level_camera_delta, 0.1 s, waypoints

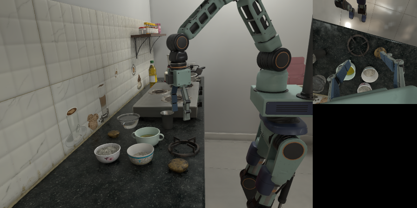R 80 305 853, 1 100 1, 31 0 -95, 107. Base. Camera 501, -2 29 96, 100 6 0

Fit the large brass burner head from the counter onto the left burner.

R482528435500480500500 B500500500
